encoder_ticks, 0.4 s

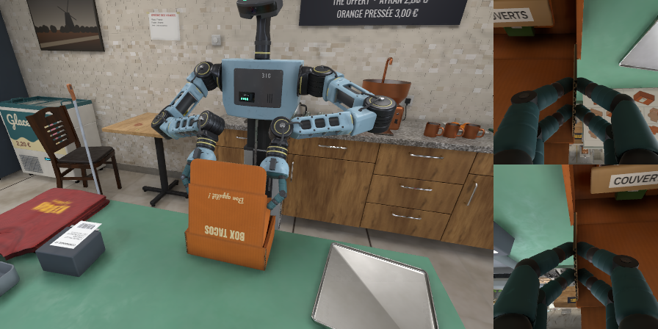R joints 43 27 -60 110 18 -90 -28, 532 -79 974, 60 -1 -80, 2 100 0, 0, tips 18 -7 130, 19 7 130, -19 8 130, -19 -6 130. L joints 71 47 -89 116 37 -73 -13, 532 148 973, 59 1 -80, -1 100 0, 0, tips 19 5 130, 19 -8 130, -19 -9 130, -19 5 130. Torso joints 772. Base. Camera 1120 253 1364, -88 -25 -41, -29 96 2
2538,2355,1370,3298,2257,1028,1734,0,18,-7,130,19,7,130,-19,8,130,-19,-6,130,2856,2586,1032,3365,2465,1215,1904,0,19,5,130,19,-8,130,-19,-9,130,-19,5,130,772,0,0,2048

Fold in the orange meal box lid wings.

2383,2404,1177,3343,1715,1135,2043,0,18,4,125,19,-10,121,-19,-10,121,-19,9,122,2666,2575,887,3421,1831,1139,2257,0,19,-6,124,19,9,121,-19,5,123,-19,-9,122,772,0,0,2048
